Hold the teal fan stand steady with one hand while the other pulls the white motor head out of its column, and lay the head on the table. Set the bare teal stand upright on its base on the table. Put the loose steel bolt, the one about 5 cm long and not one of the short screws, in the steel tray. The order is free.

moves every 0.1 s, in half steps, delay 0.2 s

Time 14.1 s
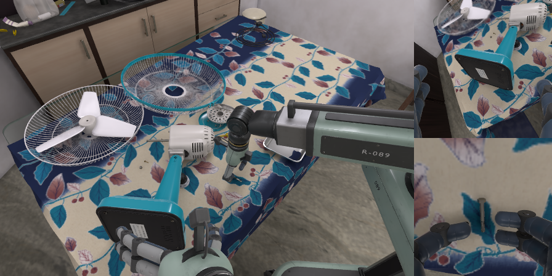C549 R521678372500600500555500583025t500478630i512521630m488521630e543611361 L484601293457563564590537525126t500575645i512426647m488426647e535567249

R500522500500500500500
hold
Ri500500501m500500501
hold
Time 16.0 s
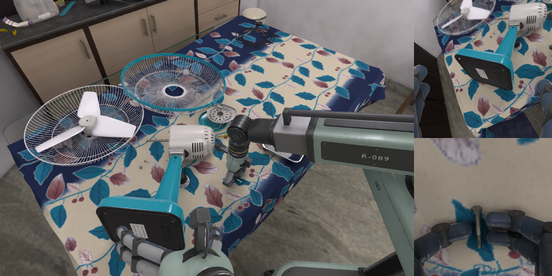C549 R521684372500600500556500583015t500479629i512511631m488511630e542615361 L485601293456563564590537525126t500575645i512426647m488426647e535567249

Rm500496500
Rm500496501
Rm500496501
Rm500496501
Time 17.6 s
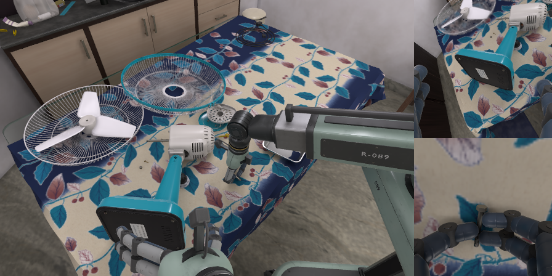C549 R521677372500600500556500583001t500486629i512507630m488502630e543608361 L484601293457563564590537525126t500575645i512426647m488426647e535567249

R500466500t500504498i500498499m500496498
hold
hold
hold
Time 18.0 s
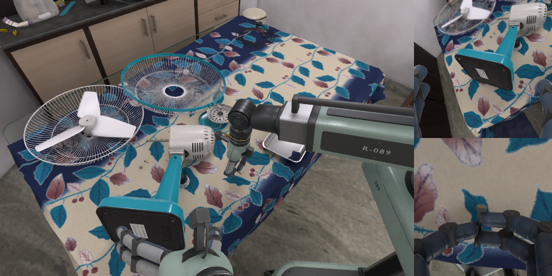C549 R521669372500600500556500583001t500486629i512506630m488502631e543603361 L484601293457563564590537525126t500575645i512426647m488426647e535567249

R522496517500504500500
R548494539500510500500
R577492561500514500500
R590490573500516500500
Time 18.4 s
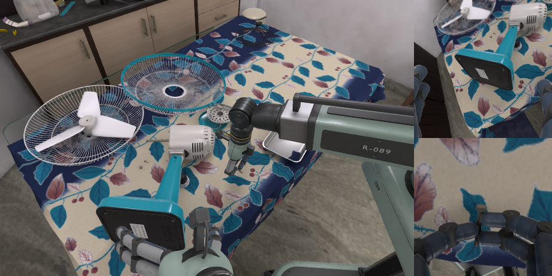C549 R523669373500600500557500582001t500487629i512506630m488502631e544603361 L484601293457563564590537525126t500575645i512426647m488426647e535567249

R594490581500518500500
R593490586500520500500
R591492589501520498500
R591492589501520498500
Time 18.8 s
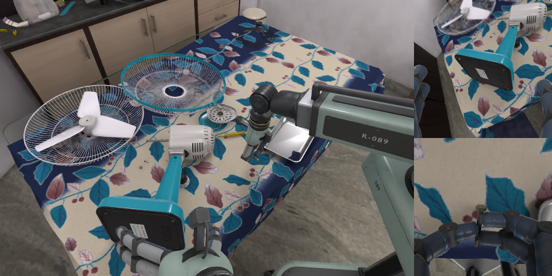C549 R538668386499600500565501576000t500487629i512506630m488502631e556602370 L484601293457563564590537525126t500575645i512426647m488426647e535567249

R593490586501518498500
R596490582501518498500
R602488577501518498500
R601494572501518498500
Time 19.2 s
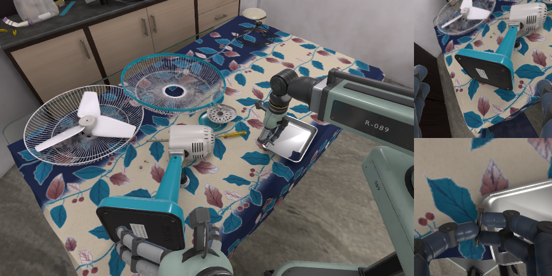C549 R557666403499600500574501567000t500487629i512506630m488502631e572600384 L484601293457563564590537525126t500575645i512426647m488426647e535567249

R589520555501514498500
R568552539501510498500
R540572520501506498500
R518570509
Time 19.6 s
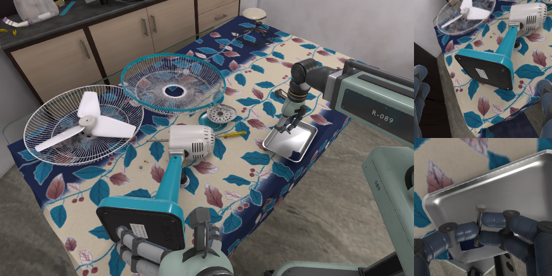C549 R573669414500600500580501560000t500487629i512506630m488502631e584603392 L485601293457563564590537525126t500575645i512426647m488426647e535567249

R504558501
R498542499
R498524499
hold
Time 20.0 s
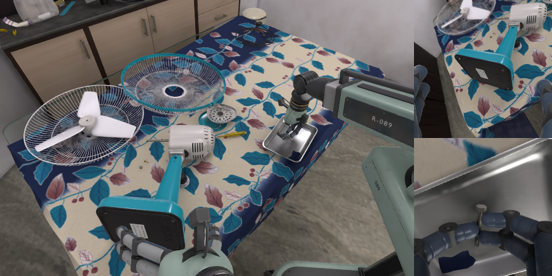C549 R575680415500600500581500559000t500487629i512506630m488502631e586611394 L485601293457563564590537525126t500575645i512426647m488426647e535567249

hold
hold
hold
R498496499t500502499i500499500m500498499 L499506512496500499500t500490500i500511500m500511500
R498494499t500501500i500499500m500499500 L495514526490500500500t500488500i500512500m500512500
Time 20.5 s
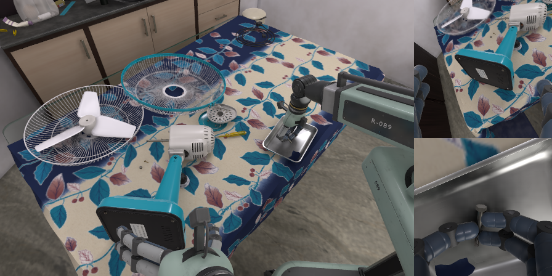C549 R575682415500600500581500559000t500487629i512506630m488502631e585613394 L485601293457563564590537525126t500575645i512426647m488426647e535567249

R498492499t500498500i500502500m500502500 L492524544484500501500t500489500i500511500m500511500
R500488500t500496500i500504500m500504500 L492530554479500502500t500492499i500510499m500510499
R500468500499494504500t500491500i500511500m500515500 L491534561476500502500t500493500i500511500m500511500
R497442500498486509500t500481501i500522501m500524500 L491536566474500501500t500494500i500511500m500511500
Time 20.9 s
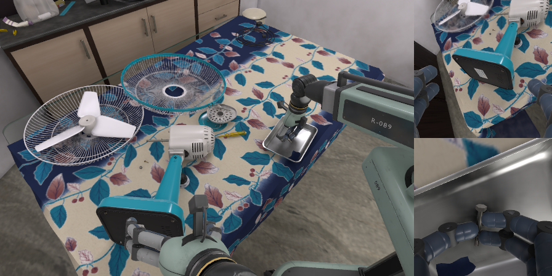C549 R575681415500600500581500559004t500485629i512508630m488503631e585612394 L484604299456568559590539522105t500562646i512440647m488440647e534567257

R486412499498478513500t500480508i500531513m500535512 L489538567474500501500t500494500i500512500m500512500
R470392500498474516500t500470515i500536516m500538516 L489538567474500501500t500493500i500505500m500505500
R448390496497472518500t500466514i500539513m500541513 L489536567474500501500t500492500i500505500m500505500
R430398490498472519500t500464508i500532506m500533506 L491536566474500501500t500492500i500504500m500504500
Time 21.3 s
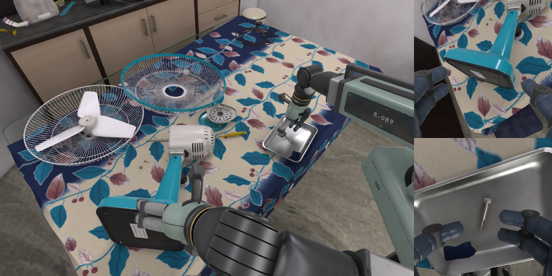C549 R573668415494600499574505567058t500462637i512538641m488537641e587602394 L482611310456576548589542515084t500554646i512453647m488453647e531569271

R410416487497470518500 L491538566474500501500t500501500i500501500m500501500
R394434485498470519500t500486499i500513499m500513499 L491538566476500502500t500494500i500508500m500508500
R382454486496470519500 L489538567476500502500t500498500i500501500m500501500
R378466486497472520500t500498500 L489538567476502502500t500495500i500501500m500501500
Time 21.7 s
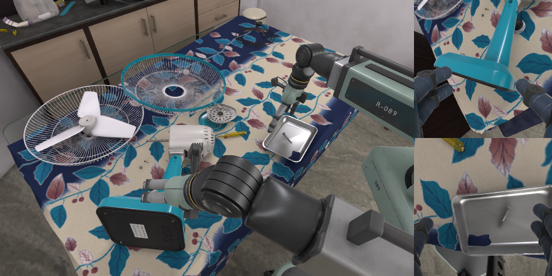C549 R558653413484599496560513579126t500427645i512570647m488570647e580590394 L480618322456582535589545508077t500550646i512456647m488456647e529571287

R375474486496472519500i500502500m500502500 L489538567474502501500t500494500i500504500m500504500
R374474485498472519500 L489538567474500501500t500484498i500512499m500512499
R374474485498472519500 L491540566474500501500t500497500i500502500m500502500
R374476485498472519500 L490542563474500501500t500504500i500495500m500495500
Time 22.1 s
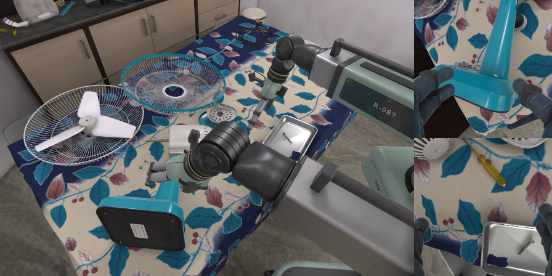C549 R537647411474596490544521587126t500424645i512574646m488574647e567588397 L478625334455586523589546501062t500541646i512461647m488461647e526574304

R375476486497472520500 L491548556474500501500
R374476488497472520500 L493556550476500502500
R374476488497472520500 L495560539476500502500
R375480486498472519500 L497562528476500502500
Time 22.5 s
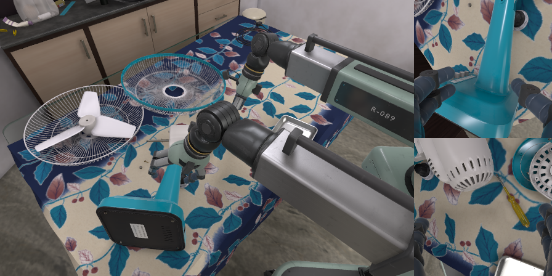C549 R514643409466593484526526593126t500425645i512574647m488574647e552586400 L477634344455589509589546494069t500544646i512457647m488457647e523580321

R387502487498472519500 L498558519479500502500
R404526488497474518500 L497552510483500500500
R437546490498478516500 L499540504487500500500
R468550496499484512500 L499530502490500500500
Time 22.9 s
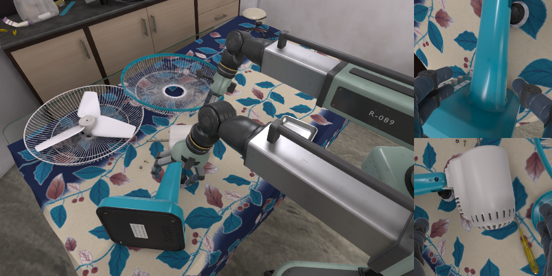C549 R494643407460588476506529595126t500425645i512574647m488574647e536588404 L476644348454589497588546488070t500544646i512457647m488457647e522589331

R491534498 L501518498
hold
R501502498
hold
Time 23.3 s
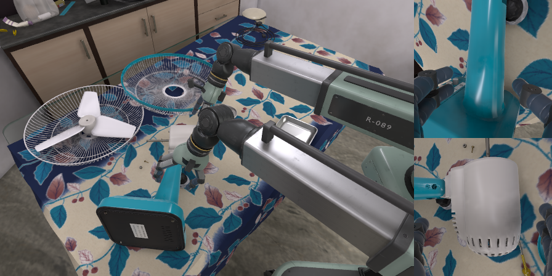C549 R490650406457586472498530595126t500425645i512574647m488574647e534595406 L476649348454588493588545486070t500544646i512457647m488457647e522593334

hold
hold
hold
L500496497
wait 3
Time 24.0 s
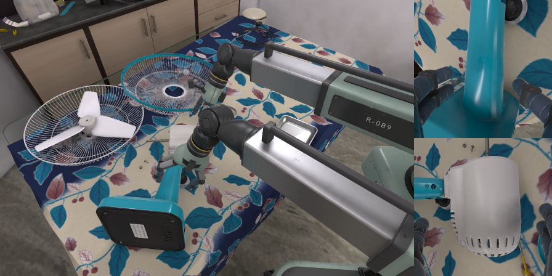C549 R490650406457586472498530595126t500425645i512574647m488574647e534595405 L476649348454588493588545486070t500544646i512457647m488457647e522593334

R489520494 L487524498
R479542492 L474550495
R472560487 L462572494
R472562487 L458576493
R479556484 L459576491
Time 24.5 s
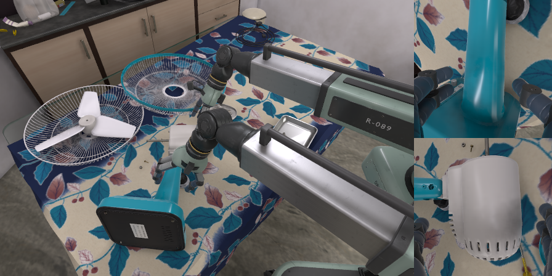C549 R488655406457586472498530595126t500425645i512574647m488574647e531600405 L474654347454588493588545486070t500544646i512457647m488457647e518599334

R485550484 L462572491
R490544483 L466564492
R491536486 L472554494
R494524491 L482534497
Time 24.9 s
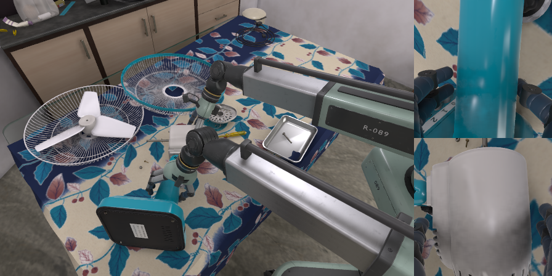C549 R484664404457586472498530595126t500425645i512574647m488574647e529607404 L467666347454589493588545486070t500544646i512457647m488457647e513607333

R496510495
hold
Rt500502501
Rt500503501m500499500
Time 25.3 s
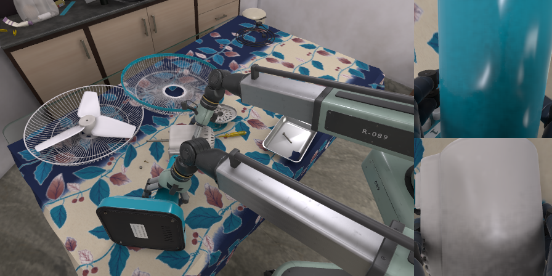C549 R483669402457586472498530595126t500423645i512574647m488575647e528611402 L464673346454588493588545486070t500544646i512457647m488457647e510614333

Ri500495500 Lt500495500i500505500m500505500
Rt500502501
Lt500495500i500505500m500505500
Lt500495500i500505500m500505500
Rt500516505i500491503m500489504 Lt500495500i500505500m500505500
Rt500531507i500480505m500478506 Lt500495500i500505500m500505500
Rt500542506i500470505m500469506 Lt500495500i500505500m500505500
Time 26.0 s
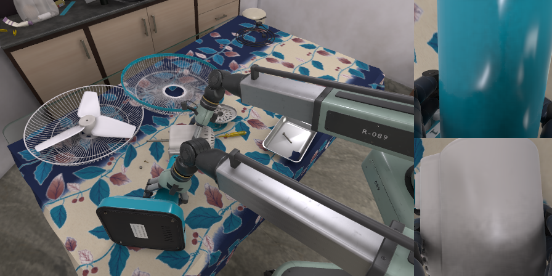C549 R483669402457586472498530595126t500423645i512570647m488574646e528611402 L464673346454588493588545486058t500538646i512462647m488462647e510614333

Ri500469504 Lt500495500i500505500m500505500
Rt500535505i500468504m500471505 Lt500495500i500505500m500505500
Ri500467504 Lt500495500i500505500m500505500
L498498499t500495500i500505500m500505500
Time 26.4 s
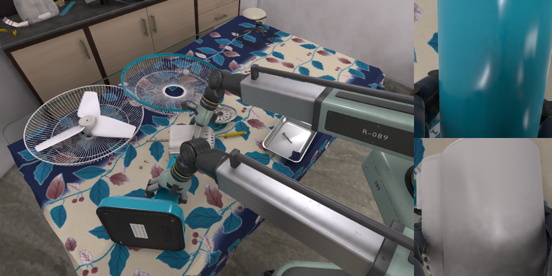C549 R483669401457586472498530595120t500432647i512569647m488569647e528611402 L464673346454588493588545486046t500532646i512469647m488469647e510614333

Lt500495500i500505500m500505500
Lt500494500i500505500m500505500
Lt500501500i500505500m500505500
Lt500502500i500505500m500505500
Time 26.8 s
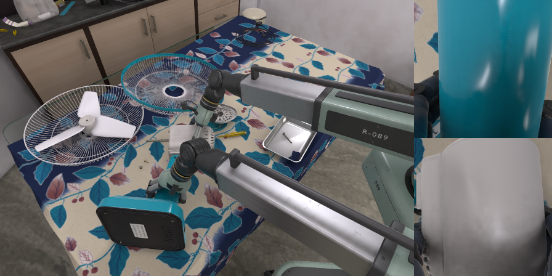C549 R483669401457586472498530595120t500432647i512568647m488569647e528611402 L464673346454588493588545486034t500526646i512474647m488474647e510614333

Li500505500m500505500
Li500505500m500505500
Li500505500m500505500
Li500505500m500505500
Li500505500m500505500
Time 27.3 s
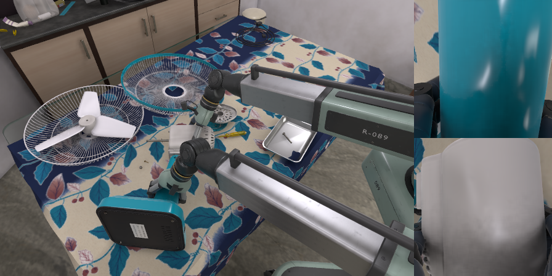C549 R483669401457586472498530595120t500432647i512568647m488569647e528611402 L463673346454588493588545486029t500528646i512481647m488481647e510614333

Li500505500m500505500
Li500505500m500505500
Li500505500m500505500
Li500505500m500505500
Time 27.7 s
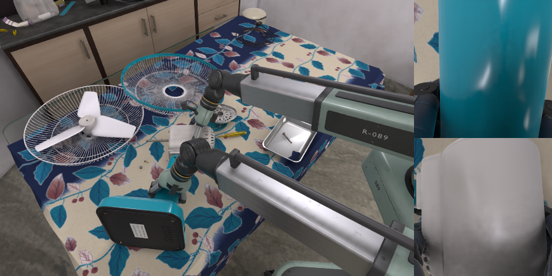C549 R483669401457586472498530595120t500432647i512568647m488569647e528611402 L463673346454588493588545486024t500528646i512486647m488486647e510614333

Li500505500m500500499
Li500506500m500499500
Lt500498500i500501500m500502500
Lt500486496i500508496m500511496
Lt500474490i500516491m500521491
Lt500469486i500522487m500525487
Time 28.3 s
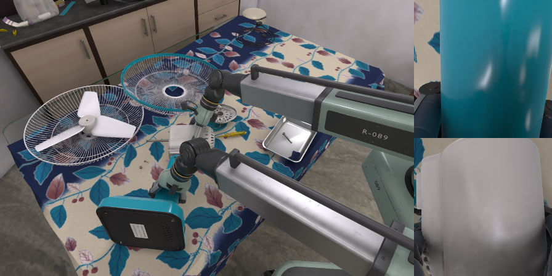C549 R483669401457586472498530595120t500432647i512568647m488569647e528611402 L463673346454588493588545486019t500527646i512492647m488489647e510614333

Lt500479490m500519490
Rt500533505i500466504 Lt500484494i500515493m500518492
hold
Li500513495
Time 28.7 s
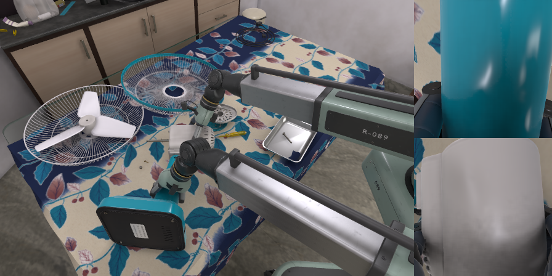C549 R483669401457586472498530595120t500431647i512568647m488569647e528611402 L463673346454588493588545486000t500512639i512502641m488500642e510614333

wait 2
R502490501 L501494498
R502480501 L501486498
R502470501 L500478500
R500460500500500503500 L501472498
R503462500 L501474498
hold
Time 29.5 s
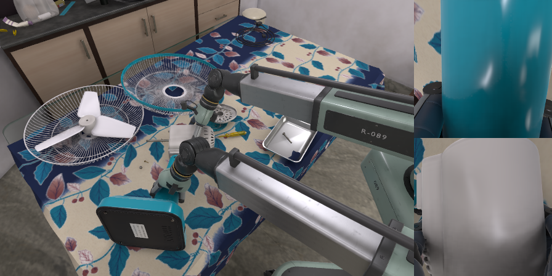C549 R483667402458586472498530595120t500432647i512568647m488569647e528609402 L463672346454589493588545486000t500512639i512502641m488500642e510612333

R506476499 L502486497
hold
hold
hold
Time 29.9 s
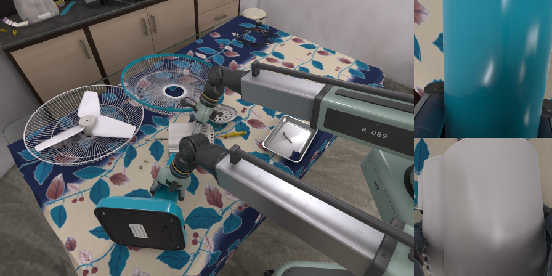C549 R483665401457586473499529596120t500432647i512568647m488569647e528607401 L464670347454589493588545486000t500513640i512503641m488501642e510611334

hold
R526486492498506503500t500532505i500465504 L507492488500508500500
R548486479498512503500 L516492479500516500500
R573486463499522502500 L523492470500524500500
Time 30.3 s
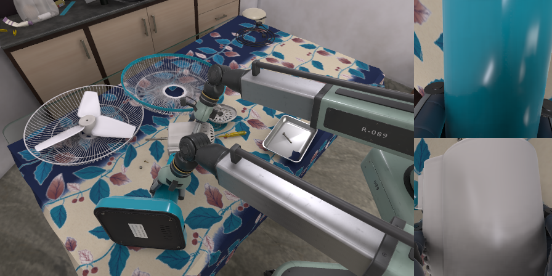C549 R483664401457586473499529596120t500432647i512568647m488569647e528606401 L464670347454588493588545486000t500513640i512503641m488501642e510611334

R585486451499526502500 L527492465500528500500
R587486445499528502500 L525494464501530498500
R581490446498526503500 L522496464503530500500
R565498454498522503500 L517500468503524500500
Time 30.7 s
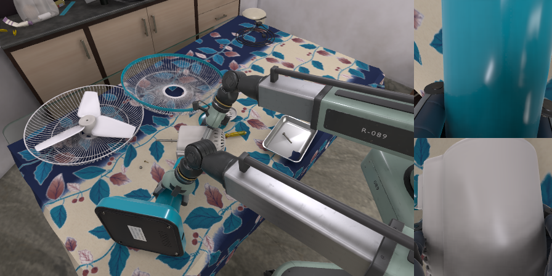C549 R496664393454587480514529595120t500431647i512568647m488569647e542606389 L468669343453588499585545472000t500513640i512503641m488501642e515610326

R548506466498514503500 L512508474500518500500
R529514482 L506512482
R515516494500502503500 L501514488
R508508499500500503500
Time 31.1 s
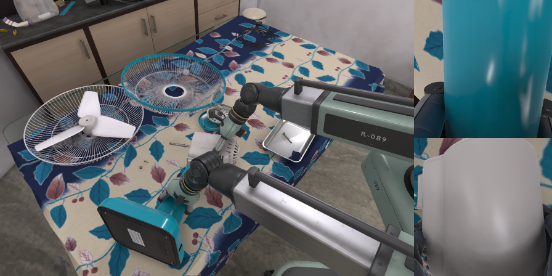C549 R504666386452586485525529592120t500431647i512568647m488569647e552607379 L470671339453588505581545462000t500513640i512503641m488501642e518612320

R506500502
hold
hold
hold
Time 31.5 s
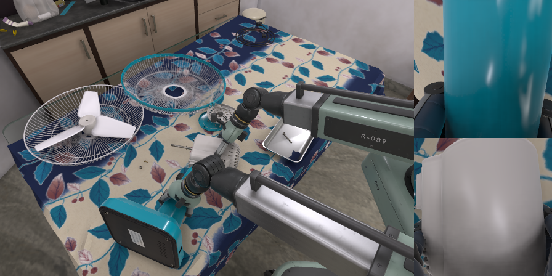C549 R504668386451586485525530592120t500431647i512568648m488569647e553609379 L470672339452587505580547462000t500513640i512503641m488501642e518613319

hold
R508494509 L496500489
R511496516 L495500484
R513496522 L494500481
R515494526t500537505i500472504m500474505 L493500480
R515494529 L491500478t500482491i500513492m500515492
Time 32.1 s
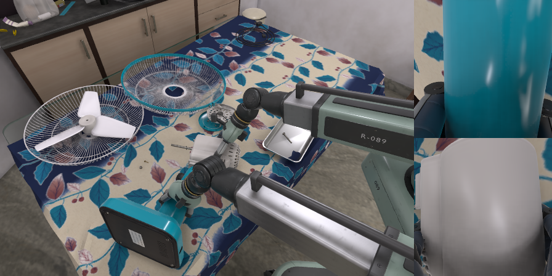C549 R504669387451586486524529592120t500429646i512566648m488566648e553609380 L471672339451587505580547462000t500513640i512503641m488501642e519613319

R515492529 L488500476502502494500
R517492528
R508492513t500534505i500469503m500471505
R506492512 Lt500483492i500512494
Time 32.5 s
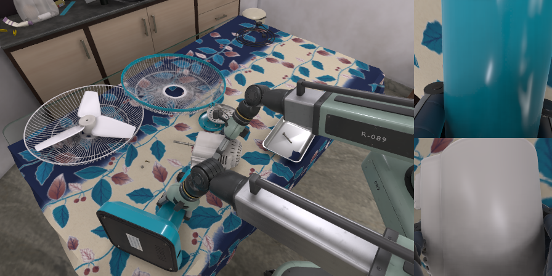C549 R506668391451586486524529593120t500431646i512567648m488568648e554609383 L469672336452587506580547462000t500512640i512504640m488501641e518613317

R506492512
R507490510
R507488510
R507486510
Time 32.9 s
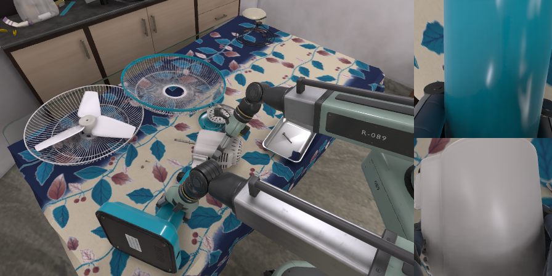C549 R507668393451586485524529592120t500431646i512567648m488568648e554609384 L469672336452587506580547462000t500512640i512503641m488501641e517613316

R506484512
R509482514
R510480517502500501500
R510482517510500500500
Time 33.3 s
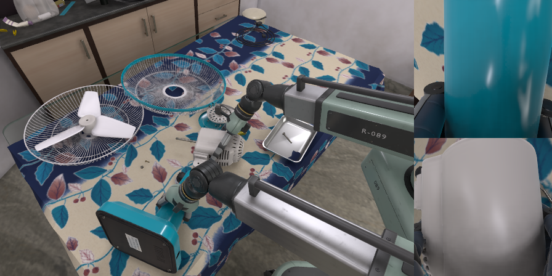C549 R508668395451586485524530592120t500431646i512568648m488568648e555609387 L469673336452587506580547461000t500512640i512503641m488501641e518613317

R509486514520500497500t500533505i500468503m500469505
R506492505530500493500
R502496497539500492500
R498498489544502491500
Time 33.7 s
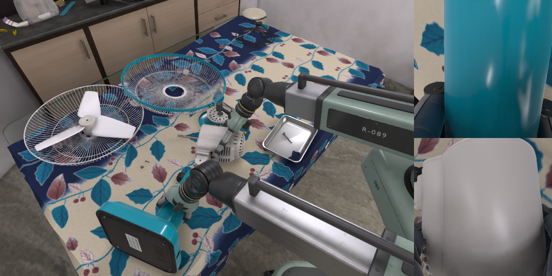C549 R509667398454588493525520595120t500431646i512568648m488568648e555607385 L469673336452587506580547461000t500512640i512503641m488501641e518613317

R498498486544502491500
R499498484544502491500
R499496484542500491500
R498494489530500493500
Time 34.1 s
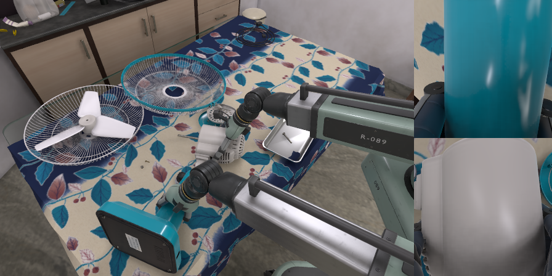C549 R509669397460590517526494596120t500431646i512567648m488568648e553607372 L469673336452587506580547461000t500512640i512503641m488501641e518613317

hold
hold
hold
hold
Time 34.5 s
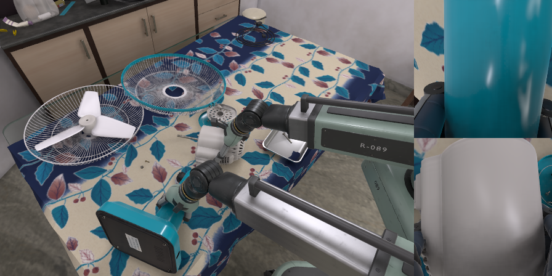C549 R509669397463588529526480595120t500431646i512567648m488568648e552608366 L469673336452587506580547461000t500512640i512503641m488501641e518613317

hold
Rt500532505i500467503m500469505
hold
R500500497t500525505i500474504m500475505 L500494497
Rt500509503i500490503m500491503 L500468497502500494500
R500496497t500499500i500501500m500501500 L500436497505498494500
R500474493t500498500i500503500m500502500 L493408500517498490500
R498444489t500498501 L486396499530496487500
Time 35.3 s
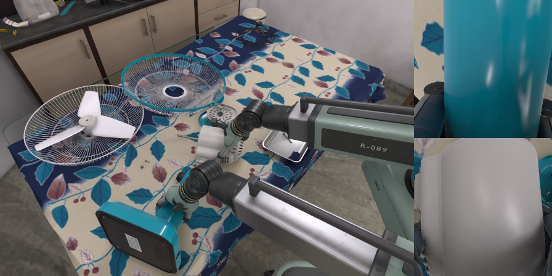C549 R509669397463588529526480594122t500429646i512568648m488569648e552608366 L469671336453588507580546461000t500512640i512503641m488501641e517610316

R502412491 L482410497538496486500
R503394500 L481434498541496486500
R510386517t500499500i500502500m500502500 L481452498541498486500
R513386530t500499499i500502499m500503499 L480458500541498486500
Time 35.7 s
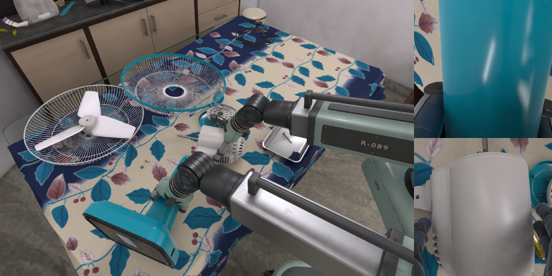C549 R508660395463588529526480595126t500427646i512571648m488570648e552599365 L467656336459589522584545472000t500512640i512503641m488501641e512598307

R515390536t500499499i500502499 L481460498541496486500
R515398536 L481464498541496486500
R513416530t500499500i500502500 L482468497541496486500
R512434524i500501500m500501500 L482472497541496486500
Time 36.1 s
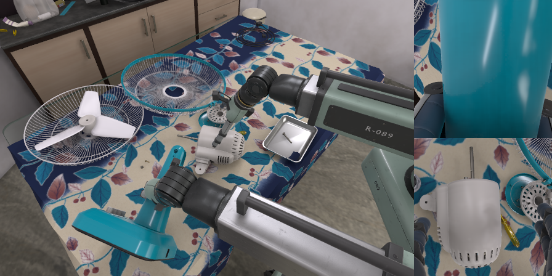C549 R510642400463588529526480595126t500426646i512572647m488573647e554587368 L464650337466585541589543483000t500512640i512503641m488501641e507595299

R508460513 L482474497541496486500
L481476498540496487500
L481478498540496487500
L483482500540496487500
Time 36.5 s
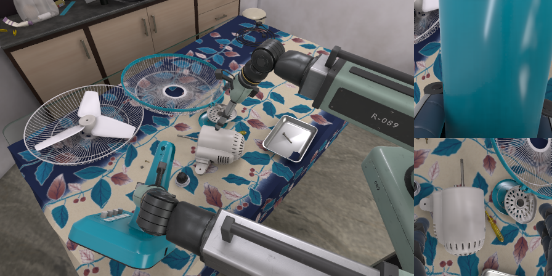C549 R512630404463588529526480595126t500425646i512574647m488574647e555578372 L461645338473573563593536498000t500512640i512503641m488501641e499598288

L483486500541498486500
L483490500541498486500
L483492500541496486500
L483494500541496486500
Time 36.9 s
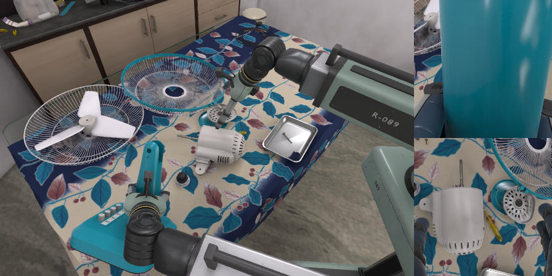C549 R512630404463588529526480595126t500425646i512574647m488574647e555578372 L458642338478557579596527508000t500512640i512503641m488501641e494605280

L483496500541496486500
L483502500539496485500
L483512500538496486500
L484526501538496486500
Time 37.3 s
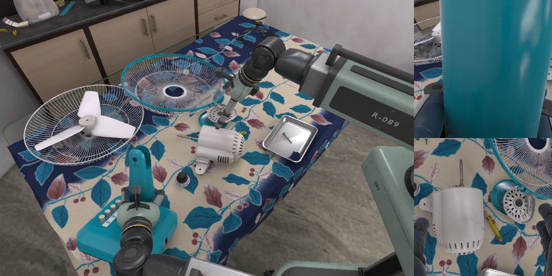C549 R512630404463588529526480595126t500425646i512574647m488574647e555578371 L455642339480537591598515516000t500512640i512503641m488501641e490615275

L487534500533496490500
L490540500526498492500
L494538498
L498538499
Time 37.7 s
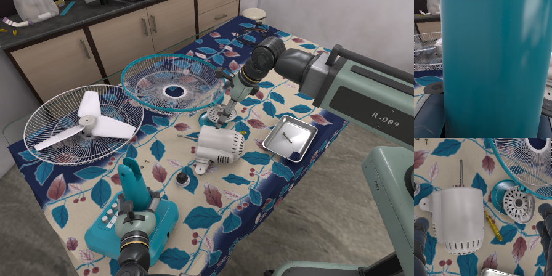C549 R512630404463588529526480595126t500425646i512574647m488574647e555578371 L452646340480517596598502520000t500512640i512503641m488501641e487629274

L500526500
R500498500
hold
hold
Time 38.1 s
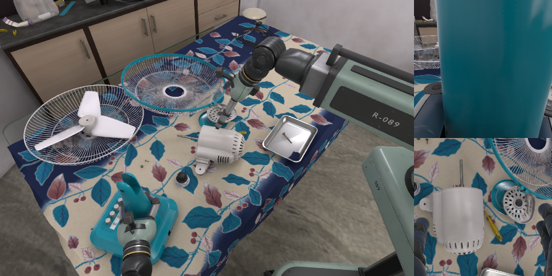C549 R512630404463588529526480595126t500425646i512574647m488574647e555578371 L451651339480512597598501520000t500512640i512504641m488501641e486635273

hold
hold
hold
hold
